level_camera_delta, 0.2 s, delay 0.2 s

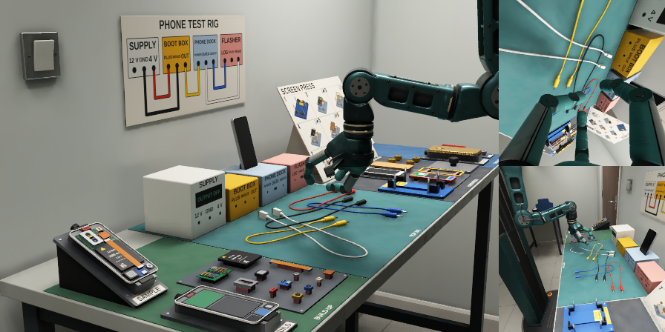R 169 350 1375, -30 76 58, -35 -65 67, 40, tips 0 -3 149, 35 20 152, -35 20 152. Base. Camera 454, 0 22 98, 100 1 0

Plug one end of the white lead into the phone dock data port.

R500500500500500500501t500500500i500500500m500500500 B571502526
